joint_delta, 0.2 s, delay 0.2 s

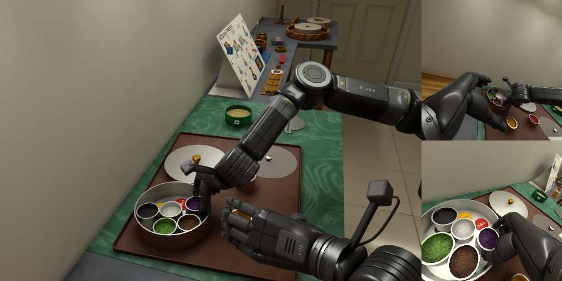R joints 110 11 -116 73 73 -88 142, 634 -118 50, 27 8 -96, 27 -96 -1, 34, tips 15 13 124, 15 80 126, 6 45 63, -10 43 56, -22 42 51. L joints 51 36 -10 120 68 -71 61, 501 122 260, 13 -86 -50, -97 0 -24, 96, tips 15 12 123, 21 -106 124, 4 -106 125, -13 -107 122, -28 -104 102. Torso joints 224. Camera 565 547 676, 4 -84 -54, -100 -5 -1

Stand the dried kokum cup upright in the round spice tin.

R498500499501499501502485t500510499i501490499m500500500r500500500l500500500
